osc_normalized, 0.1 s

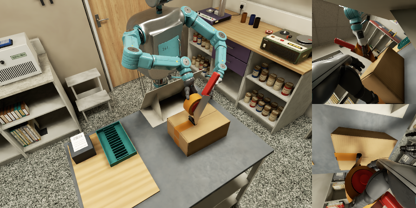R 569 -281 267, 73 -67 -16, 23 45 -87, 96, tips 15 -11 123, 21 108 121, 3 108 126. L 529 -52 142, 32 -60 -73, -27 69 -68, 84, tips 15 3 124, 21 -96 125, 4 -96 125. Base. Camera 1012 -871 972, -57 45 -69, 67 74 -7

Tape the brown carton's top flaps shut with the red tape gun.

[0.000, 0.000, 0.000, 0.000, 0.000, 0.000, -0.85, 0.000, 0.000, 0.000, 0.000, 0.000, 0.000, 0.000, 0.000, 0.000, -0.001, -0.048, -0.064, 0.002, -0.028, -0.028, -0.75, 0.000, 0.000, 0.000, 0.000, 0.000, 0.000, 0.000, 0.000, 0.000, 0.000, 0.000, 0.000]
